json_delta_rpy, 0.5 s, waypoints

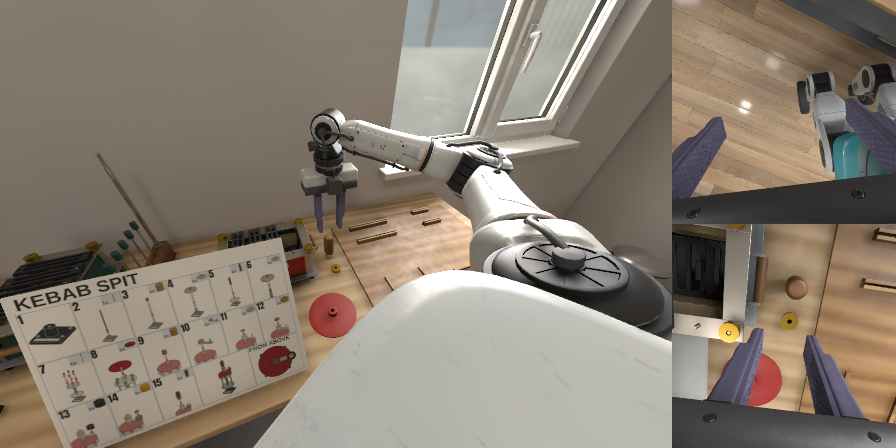R 438 -444 178, 1 -1 -100, -54 -84 0, 43. L 248 279 365, 0 0 -100, 0 -100 0, 128. Base. Head -52 38. Camera 123 -68 560, 49 -62 -61, -79 -61 0

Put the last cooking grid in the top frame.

{"right": {"position": {"x": -152.3, "y": -120.9, "z": -16.4}, "rotation": {"roll": 0.1, "pitch": 0.4, "yaw": 0.0}}, "left": {"position": {"x": -0.1, "y": 0.0, "z": 0.0}, "rotation": {"roll": 0.1, "pitch": -0.1, "yaw": 0.0}}, "base": {"forward": 0.0, "left": -0.1, "turn_left": 0.0}}
